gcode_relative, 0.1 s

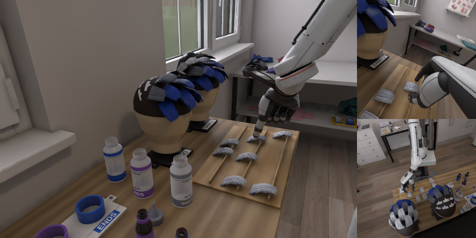R 517 -130 70, 28 8 -96, 27 -96 0, 26, tips 21 33 177, 22 100 178, 9 62 105, -14 57 93, -31 55 85. Base. Camera 160 605 449, 66 -64 -39, -71 -70 -4

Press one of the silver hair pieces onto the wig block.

G91 G1 X0.0 Y0.0 Z0.0 A0.0 B0.0 C0.0 S25.6
